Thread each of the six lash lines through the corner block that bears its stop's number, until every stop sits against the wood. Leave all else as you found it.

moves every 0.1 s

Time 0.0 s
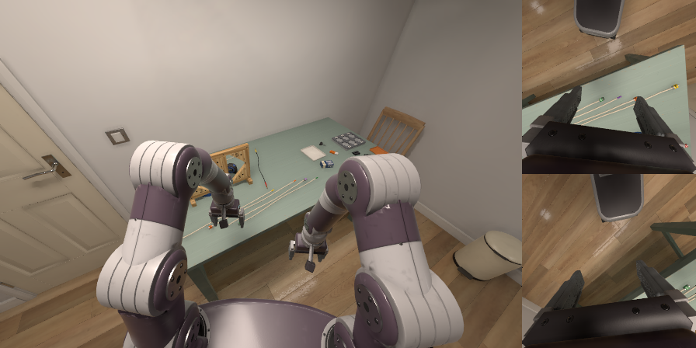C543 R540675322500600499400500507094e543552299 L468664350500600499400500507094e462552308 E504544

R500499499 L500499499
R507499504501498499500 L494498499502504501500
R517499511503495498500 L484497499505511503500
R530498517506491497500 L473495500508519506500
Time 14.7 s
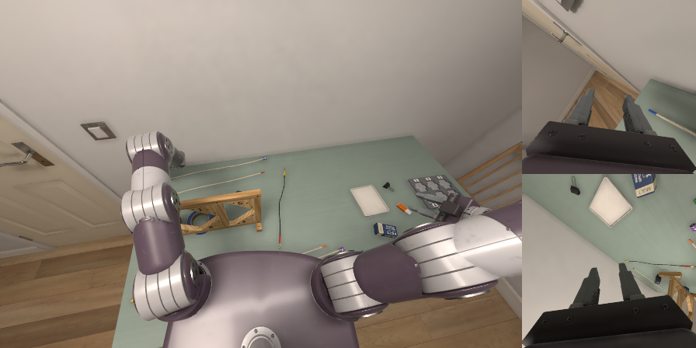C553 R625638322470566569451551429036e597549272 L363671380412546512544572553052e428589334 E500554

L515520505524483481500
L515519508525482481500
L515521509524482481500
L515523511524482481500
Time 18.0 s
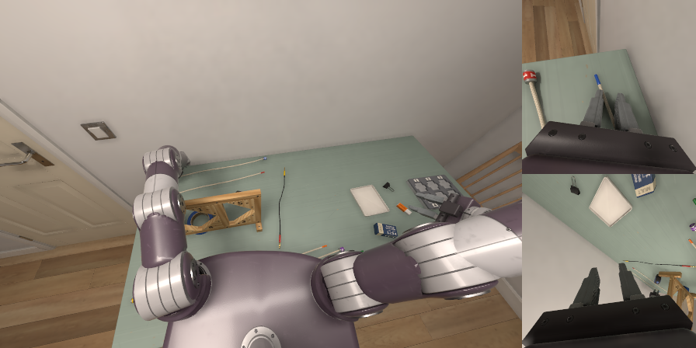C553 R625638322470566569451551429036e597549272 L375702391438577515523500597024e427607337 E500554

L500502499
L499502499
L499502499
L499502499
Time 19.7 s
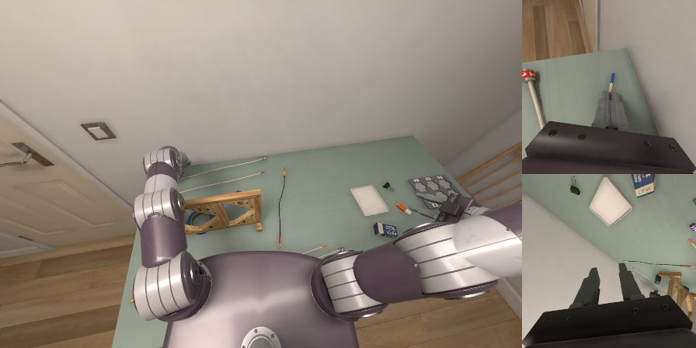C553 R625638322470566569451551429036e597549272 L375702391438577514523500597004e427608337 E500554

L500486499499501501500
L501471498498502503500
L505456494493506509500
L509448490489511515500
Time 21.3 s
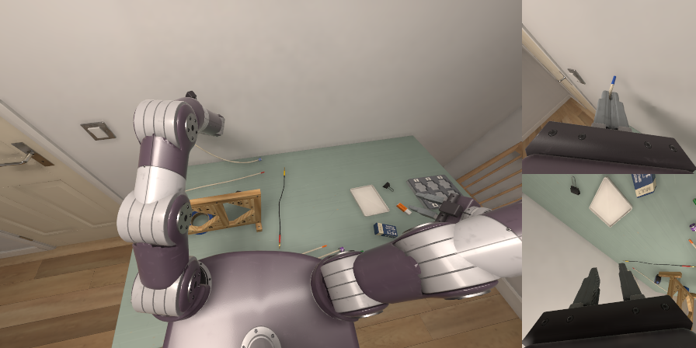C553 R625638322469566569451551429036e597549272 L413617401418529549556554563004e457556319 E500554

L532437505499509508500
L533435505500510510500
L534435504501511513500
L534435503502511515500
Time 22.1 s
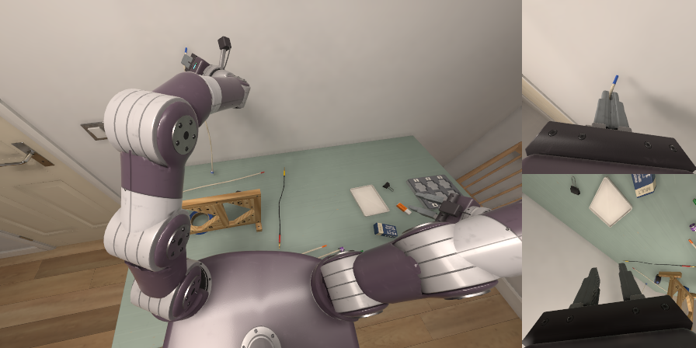C553 R625638322469566569451551429036e597549272 L444562404432497573548574548004e464542300 E500554

L524457499504508510500
L516469498503506506500
L508484499502504503500
L501494499
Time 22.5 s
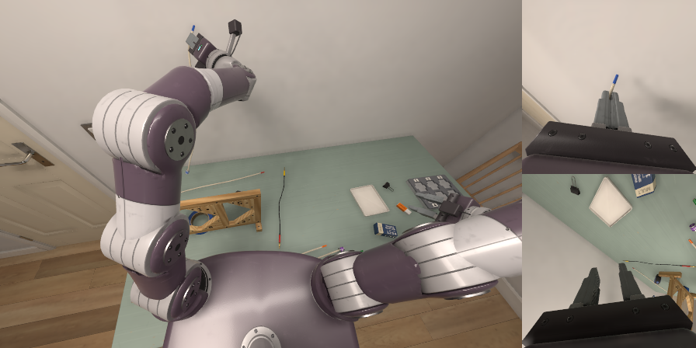C553 R625638322469566569451551429036e597549272 L451551404439489578546576547004e464539296 E500554

L498499499
hold
hold
hold
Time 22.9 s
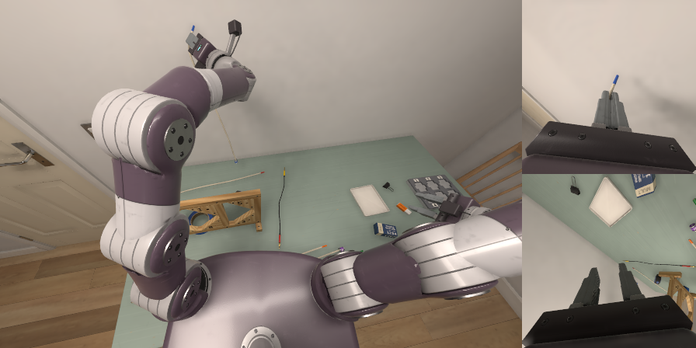C553 R625638322469566569451551429036e597549272 L451551404439488578546576547004e464539296 E500554

L498499498
L497499497
hold
hold
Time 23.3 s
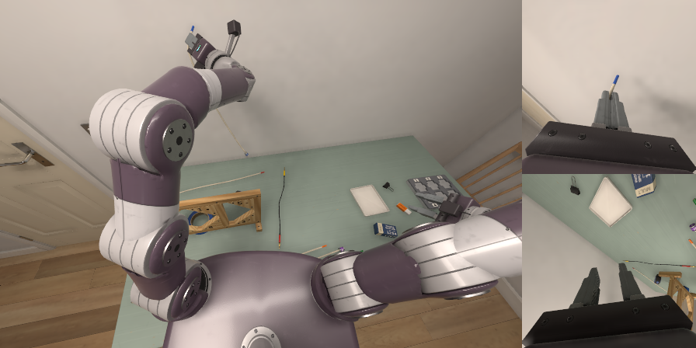C553 R625638322469566569451551429036e597549272 L450551404439488578546576547004e464539296 E500554

hold
L499499499
B499500502
B498499508
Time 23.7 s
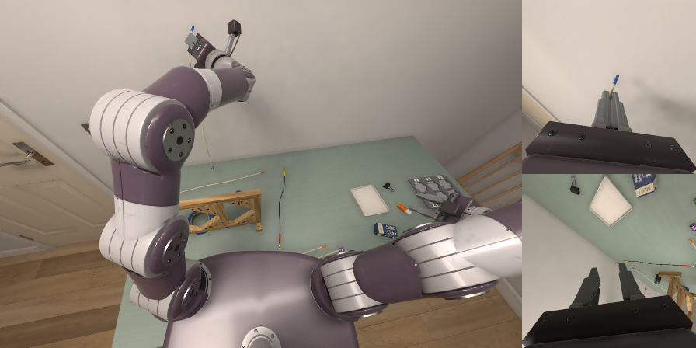C553 R625638322469566569451551429036e597549272 L450551404439489578546576547004e464539296 E500554

B496498516
B494496525
B492495534
B491494542
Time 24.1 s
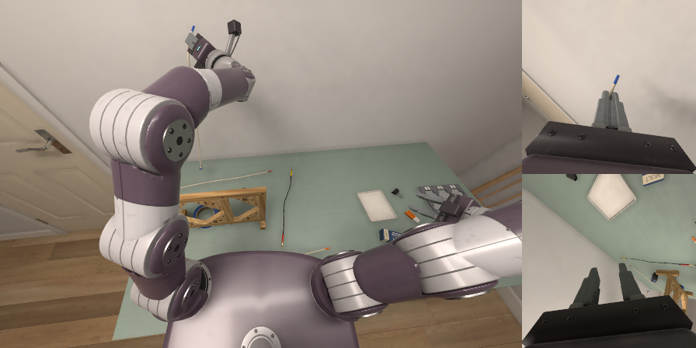C553 R625638322469566569451551429036e597549271 L450551404439488578546576547004e464539297 E500554

B489493548
B487492555
B486491562
B485490568
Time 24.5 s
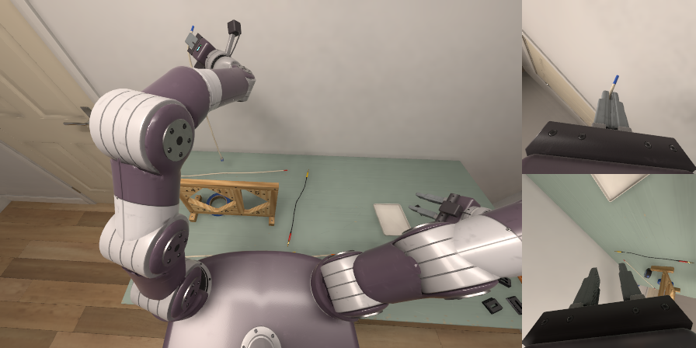C553 R625638322469566569451551429036e597549271 L450551404439488578546576547004e465539297 E500554

B484489573
L499499499 B483488577
B482488580
B481488583
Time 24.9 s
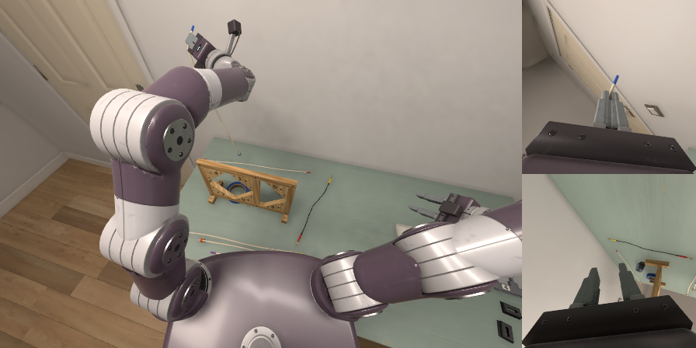C553 R625638322469566569451551429036e597549270 L450551404439488578546576547004e465539298 E500554

B481487585
B481487586
B481487585
B481487585
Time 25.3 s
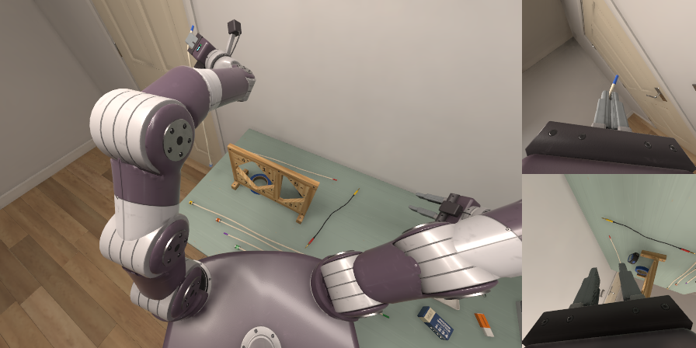C553 R625638322469566569451551429036e597549270 L451551404439488578546576547004e465539298 E500554

B481487583
B481488580
B482488577
B484489573
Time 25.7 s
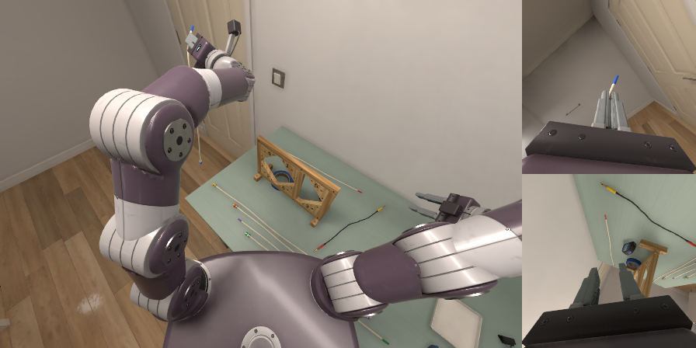C553 R625638322469566569451551429036e597549271 L450551404439488578546576547004e465539298 E500554

B485490568
B486491562
B487492557
B489493550
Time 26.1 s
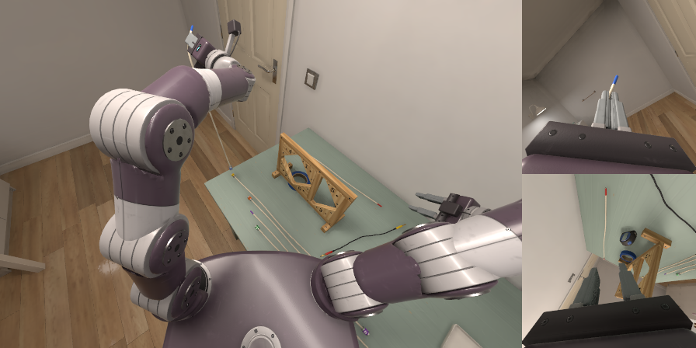C553 R625638322469566569451551429036e597549271 L450551404439488578546576547004e464539297 E500554

B490494542
B492495534
B494496526
B496497518
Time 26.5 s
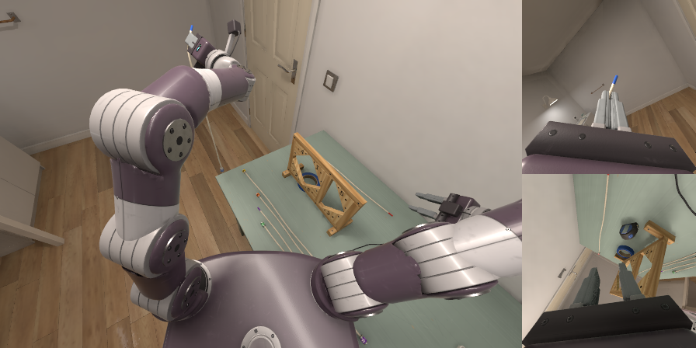C553 R625638322469566569451551429036e597549272 L450551404439488578546576547004e464539296 E500554

B498499509
hold
hold
hold
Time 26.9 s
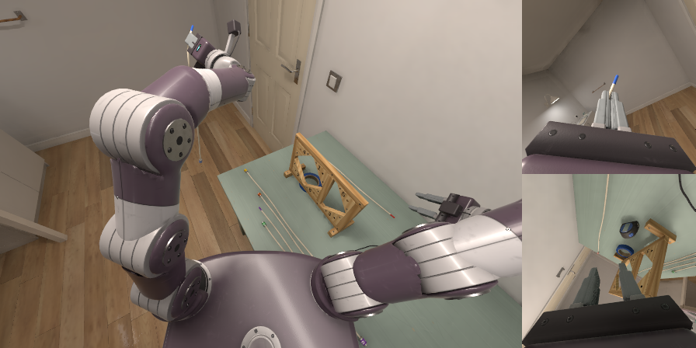C553 R625638322470566569451551429036e597549272 L450551404439489578546576547004e464539296 E500554

hold
hold
hold
hold
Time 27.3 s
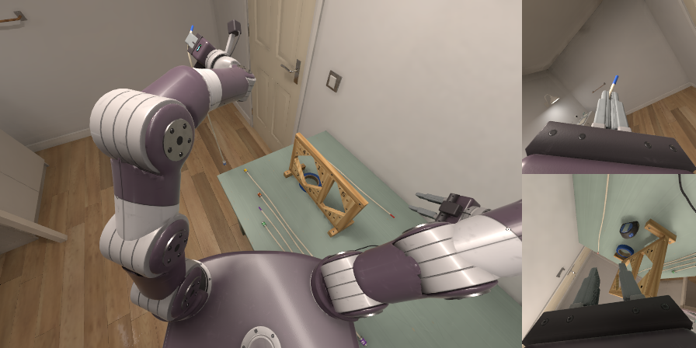C553 R625638322469566569451551429036e597549272 L450551404439488578546576547004e464539296 E500554

hold
hold
hold
hold
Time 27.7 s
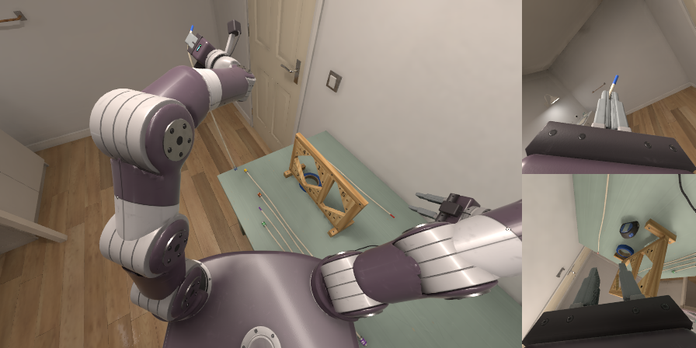C553 R625638322469566569451551429036e597549272 L450551404439488578546576547004e464539296 E500554

hold
hold
hold
hold
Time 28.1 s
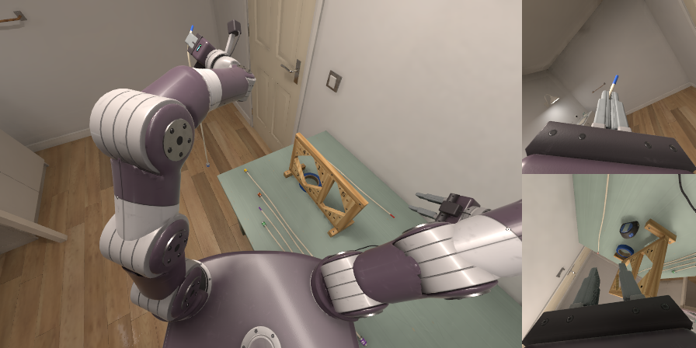C553 R625638322469566569451551429036e597549272 L450551404439488578546576547004e464539296 E500554

hold
hold
hold
hold
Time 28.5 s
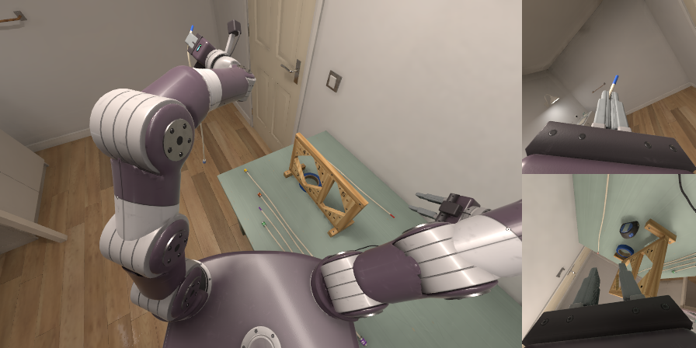C553 R625638322469566569451551429036e597549272 L450551404439488578546576547004e464539296 E500554

hold
hold
hold
hold
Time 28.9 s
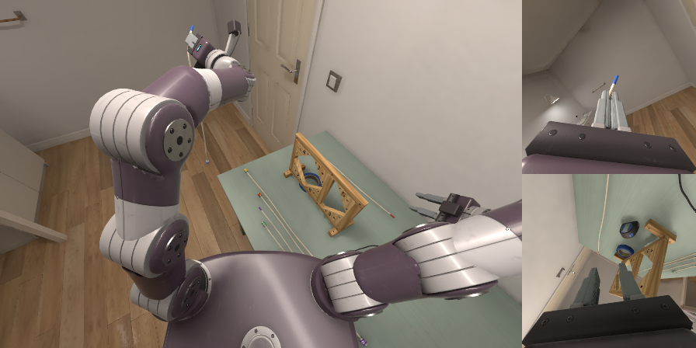C553 R625638322469566569451551429036e597549272 L450551404439488578546576547004e464539296 E500554

hold
R493503507500496500500 L511507492500500501500
R486508517500492500500 L525515485499501503500
R481514527500489500500 L538526480498502504500
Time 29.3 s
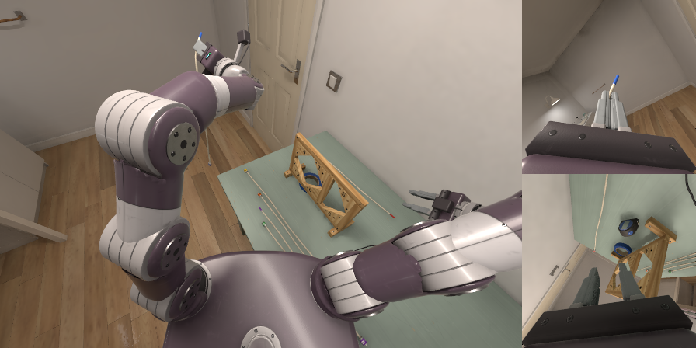C553 R622640327464566566456551426036e598550275 L458555400440487579544577546004e466539295 E500554

R477518533500487500500 L545535478498503504500
R473519536500485500500 L547544477498505504500
R472519536501485499500 L545549480497506504500
R472519536501486499500 L541554484497508505500
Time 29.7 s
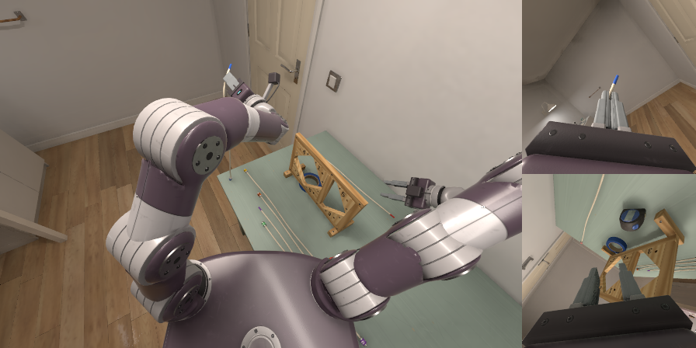C553 R611649342451566557473551418036e600556287 L477574391447487584543581540004e474542295 E500554

R472518535501486498500 L537558488497509506500
R472518535501486498500 L533562491498510506500
R471518535501486498500 L530565494498511505500
R471519535502487498500 L528566495497511504500
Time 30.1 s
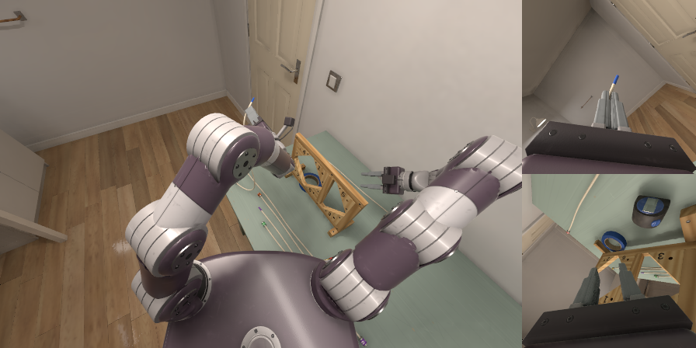C553 R599657357442567546492552415036e599564301 L491600388461486591541586531004e485553301 E500554

R470519534502488497500 L526566494496512504500
R470519533502488497500 L526565492496512504500
R469518532502489497500 L527565491496513503500
R469518532503489497500 L528565491495514503500
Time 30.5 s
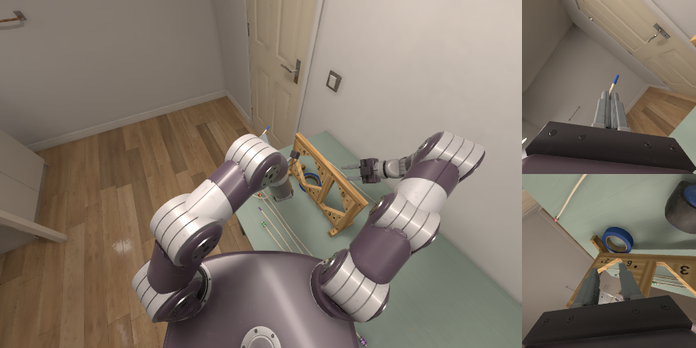C553 R587666372437568537509554416036e594573314 L503628385478490597541589519004e495569307 E500554

R469518532503489497500 L528565490495514504500
R469518533503489496500 L527566487495516504500
R470518534504489495500 L526566485495517504500
R469518533504488494500 L526566484495519504500
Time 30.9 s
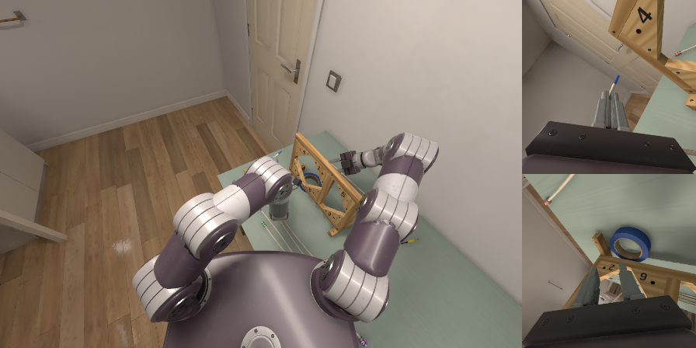C553 R575674386435571529526556422036e587583325 L514656380500496600538592504004e503589310 E500554

R468518531504489494500 L526565484495519503500
R467520525504491495500 L527561488495516502500
R468520517503494497500 L527553494496513502500
R474517509502497498500e490512506 L523538499497509501500e506534503
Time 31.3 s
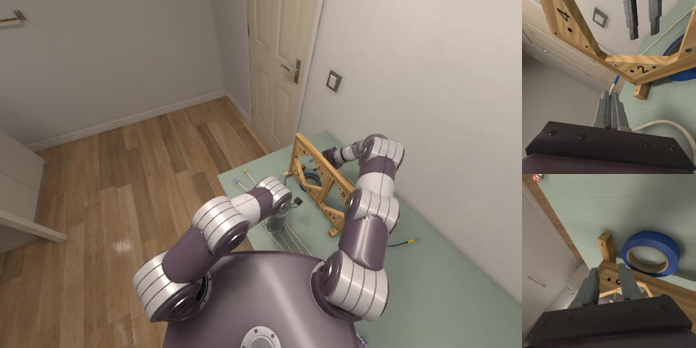C553 R562683395436573523539557428036e579594333 L526680376521501598535593491004e506610311 E500554

R482512503 L516523501
R490506500 L509510501
L503502500
hold
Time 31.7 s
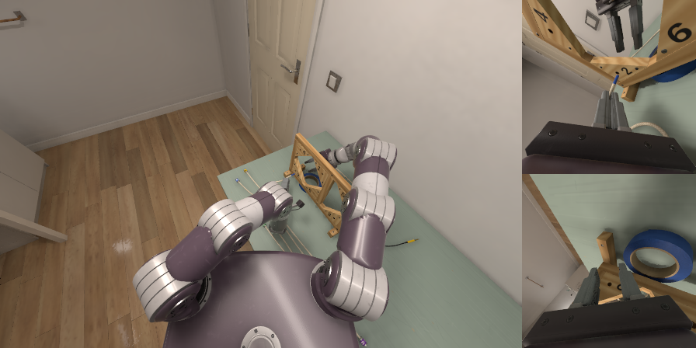C553 R558686396437574524540557428036e576596335 L529685377523502597535593490004e507616311 E500554

R499498499
hold
hold
L499499500
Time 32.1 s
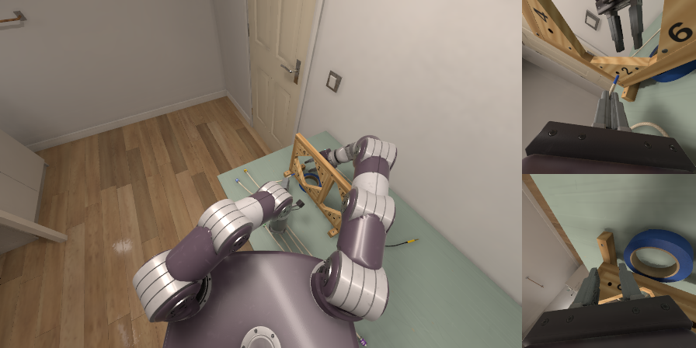C553 R558686396437574524540557428036e576596334 L529685377523503597535593489004e507616311 E500554

R498498499
hold
hold
hold
L498499502
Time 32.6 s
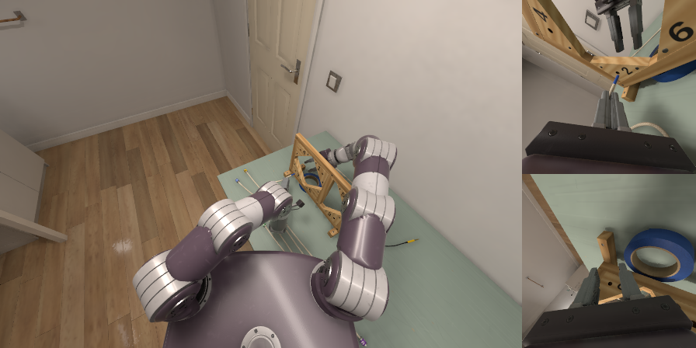C553 R558686396437574524540557428036e576596334 L529685377523503597535593489004e507616312 E500554

L496499505
L494499506
L495499505
L497499502
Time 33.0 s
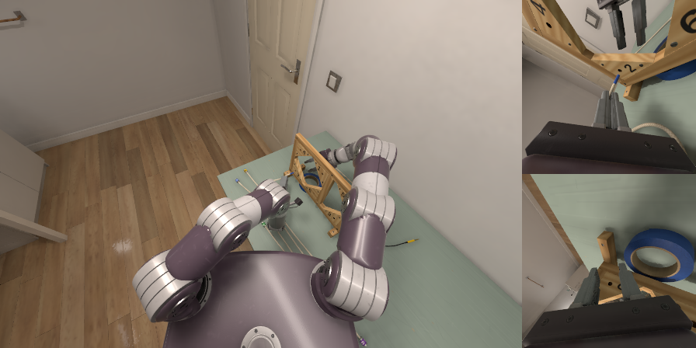C553 R558686396437574524540557428036e576596334 L528685380523503597535593489004e506616313 E500554

hold
hold
hold
R497500499500500500490 L500499500
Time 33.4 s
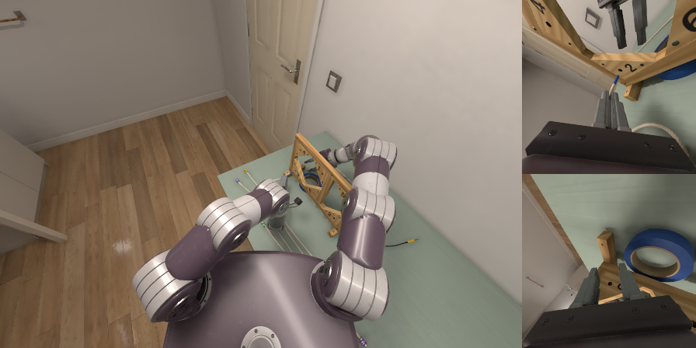C553 R558686396437574524540557428036e576596335 L528685380523503597535593489004e505616314 E500554

R496500498 L502499501
R494500498 L503499501
R493500498 L503498501501501499500
R493501499 L503498501
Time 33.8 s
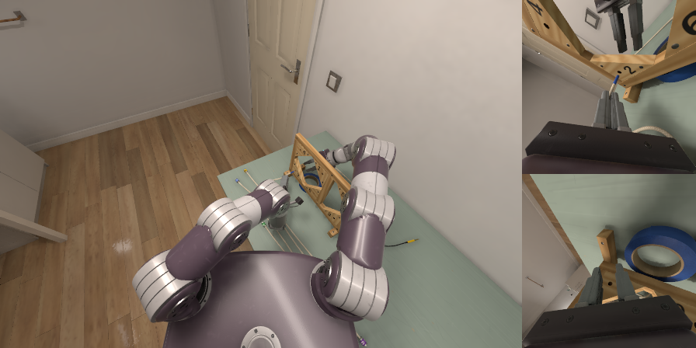C553 R556686396437574524540557428026e575595335 L529685381523502597535593490004e506617313 E500554

R494501499501500500500 L503499502
R494501499 L504500502
R493500498 L505499502
R493500498 L506499502
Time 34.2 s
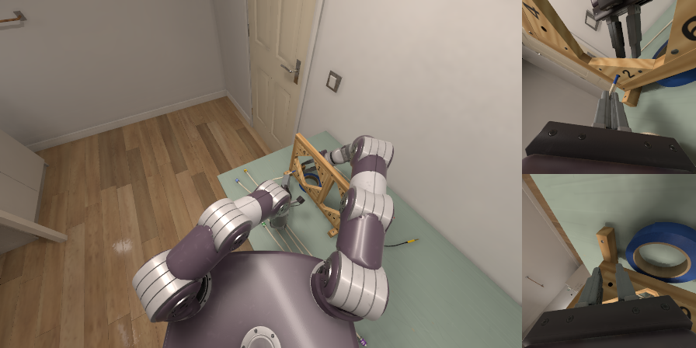C553 R554687395436573524540558429026e574595335 L531685382523501597535593490004e506617313 E500554

R493501498 L507499503
R493501498 L509499505
R493501499 L512499506
R493501499 L511499505
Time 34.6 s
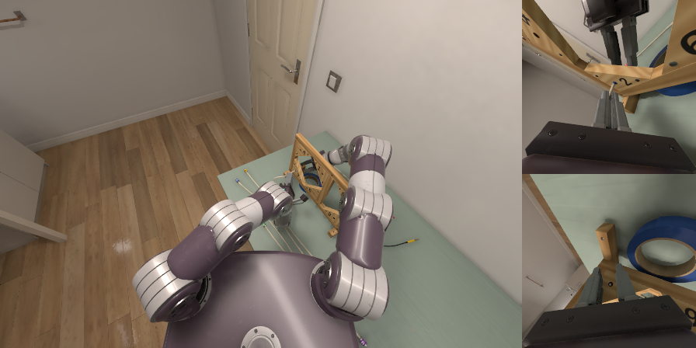C553 R551688395437573524540558429026e572595336 L535685384523501597535593490004e507619313 E500554

R494501498 L509498504
R495500498 L506499503499500500500
R496499499 L504499502
R497499499
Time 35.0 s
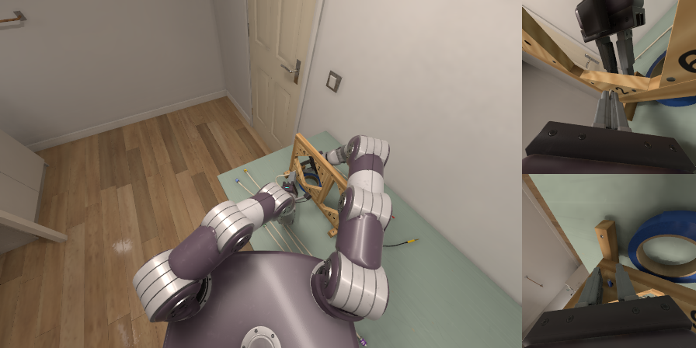C553 R549689395436573524540558429026e571595336 L539685386523502597535593489004e508619313 E500554

hold
hold
hold
R499499499500500500474
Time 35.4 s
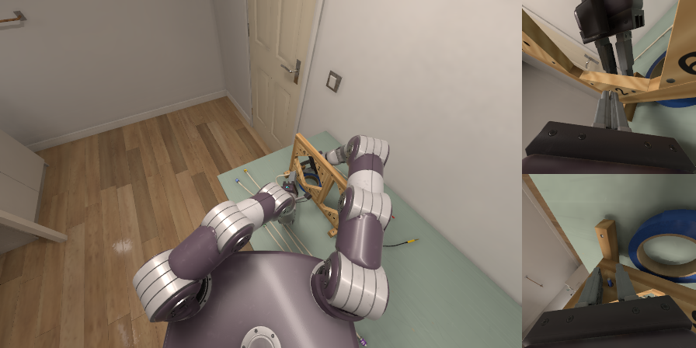C553 R549689395436573524540558429026e571595336 L539685386523502597535593489004e508619313 E500554

hold
hold
hold
hold
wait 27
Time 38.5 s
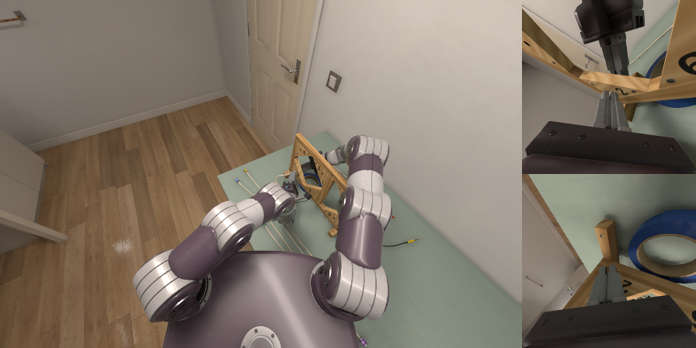C553 R549689395436573524540558429005e571595336 L539685386523502597535593489004e508619313 E500554

L499499499500500500532
hold
hold
hold
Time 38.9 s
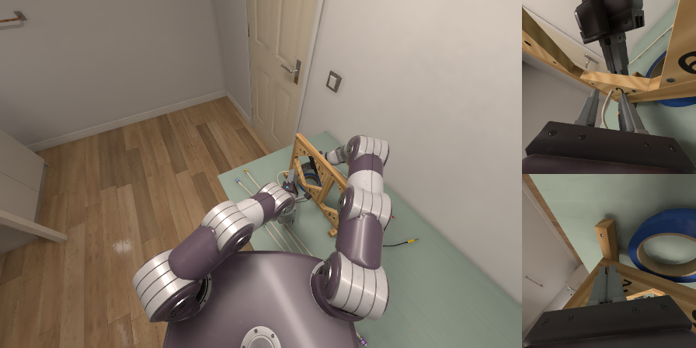C553 R549689395436573524540558429005e571595336 L539685386523502597535593489036e508619313 E500554

R501499500 L500499499
R508499503 L499500496
R518498505500502501500 L498500491
R530497501498505502500 L496499485
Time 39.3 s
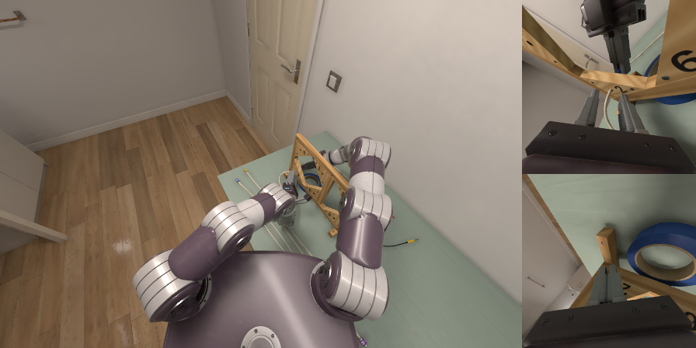C553 R555688396436573525538558427005e573597335 L538685384523502597535593489036e508619312 E500554

R540496494497508502500 L494496481500499501500
R549494484496513503500 L489485479500497504500
R554492475495518505500 L483473480499494509500
R558490468495523504500 L473458492498490517500
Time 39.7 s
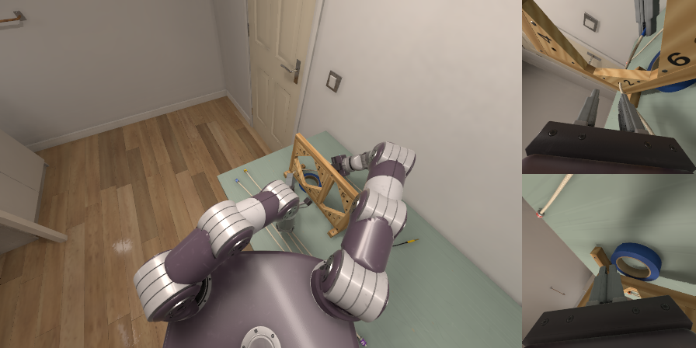C553 R576686389438571534517555418005e585596330 L533678376518506598526596489036e510610308 E500554

R561490465496526502500 L464447506496486524500
R564491464496528500500 L456441514493485529500
R565492463494530499500 L450441516490485531500
R562492460492533500500 L447441513487487531500
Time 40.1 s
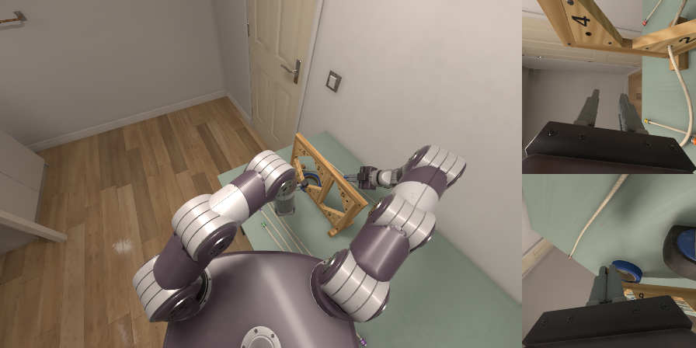C553 R603683374456573552481549415005e598585317 L515654382494519598488597480036e503582309 E500554

R556493456490534502500 L446443509485489531500
R545495447487533505500 L446446505484491532500
R534498438485531507500 L449450503483494532500
R519502431484527508500 L454455504483496531500
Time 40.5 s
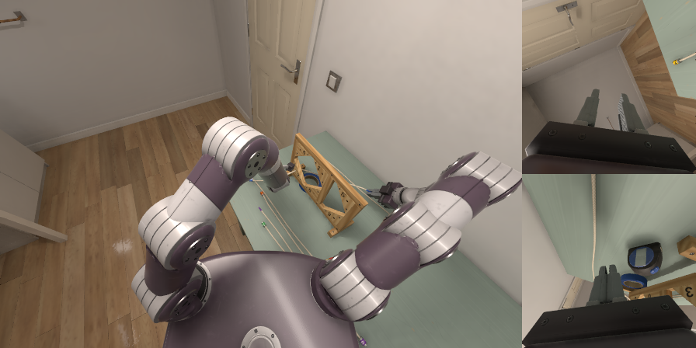C553 R621681352475580555439531427005e605576302 L494633384473533590450575457036e489557304 E500554

R507504426485524508500 L459459505484498531500
R498506425486523508500 L463464505483499530500
R493506424486523508500 L465468504482499528500
R493504424488523508500 L469473501481499523500
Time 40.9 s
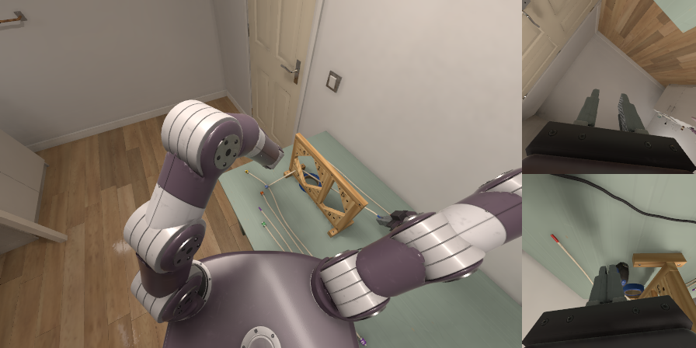C553 R620684321483587546415511448005e608568287 L480619387457540581426537443036e479546300 E500554

R497502425490522507500 L473476498480500519500
R507501429492517505500 L479481496484501513500
R517500434494511503500 L486487496488502508500
R519499448496506502500 L492493497494501504500
